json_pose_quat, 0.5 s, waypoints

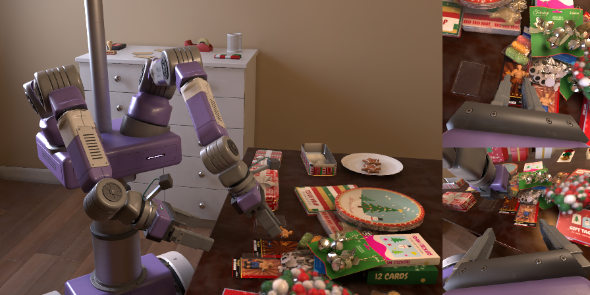R 629 -45 855, 23 84 -49, 96 -26 0, 94. L 651 149 818, 33 47 -82, 82 -58 0, 26. Camera 1466 -550 1409, -78 52 -34, 56 83 0
{"right": {"position": [0.629, -0.045, 0.855], "rotation": [0.307, -0.684, -0.524, -0.403], "gripper": 0.094}, "left": {"position": [0.651, 0.149, 0.818], "rotation": [0.137, -0.847, -0.438, -0.267], "gripper": 0.026}}

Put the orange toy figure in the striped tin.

{"right": {"rotation": [0.307, -0.684, -0.524, -0.404]}, "left": {"position": [0.599, 0.225, 0.861], "rotation": [0.168, -0.791, -0.531, -0.251], "gripper": 0.021}}
